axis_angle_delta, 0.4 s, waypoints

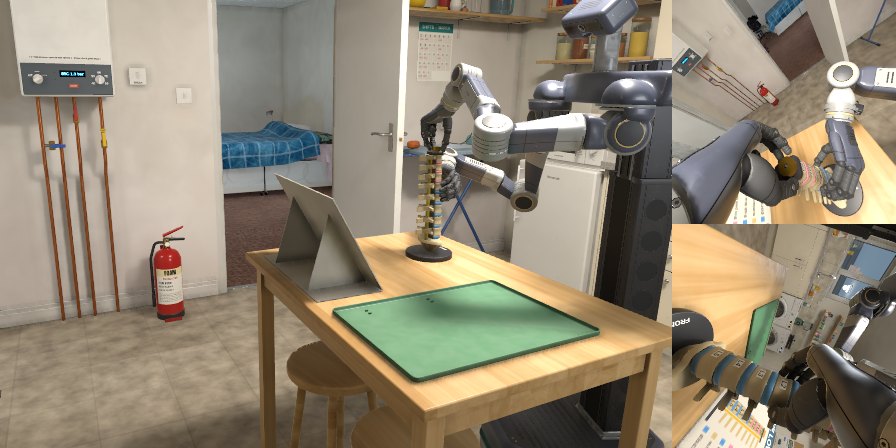R 420 -205 935, 72 58 -37, -62 78 0, 41, tips 14 18 124, 21 74 125, 4 75 126, -13 74 122, -27 73 109. L 427 -200 1092, 0 0 -100, -53 85 0, 33, tips 15 -23 125, 24 -71 125, 7 -71 125, -10 -40 66, -21 -39 60. Base. Camera 822 1497 1275, -5 -97 -25, -100 5 1

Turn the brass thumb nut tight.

right position: -0.1 0.0 0.1; gripper: 2.6; thumb: -0.2 2.1 -0.5; index: 0.0 -1.1 -0.2; middle: 0.0 -0.6 -0.1; ring: 0.0 -0.3 -0.1; little: 0.0 -0.2 0.0
left position: 0.1 0.1 0.0; rotation: 0.06 0.00 -1.00 0.4; gripper: 0.4; thumb: 0.5 -4.2 -1.8; index: -0.3 2.3 -0.7; middle: -0.1 2.3 -0.8; ring: 0.0 0.0 -0.3; little: 0.1 -0.1 -0.3
base: 0.0 0.0 0.0
